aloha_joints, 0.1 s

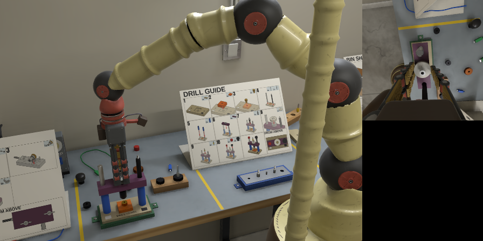R joints -53 16 25 80 0 59 -29, 398 494 153, 0 -1 -100, 99 -14 0, 44. Torso joints 176. Base. Camera -503 656 765, 83 -33 -44, -39 -92 -3
[-0.930, 0.276, 0.442, 1.403, 0.001, 1.024, -0.504, 0.33, 0.176, 0.000, 0.000, 0.000]

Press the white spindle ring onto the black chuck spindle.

[-0.931, 0.285, 0.451, 1.405, 0.000, 1.005, -0.502, 0.26, 0.176, 0.000, 0.000, 0.000]
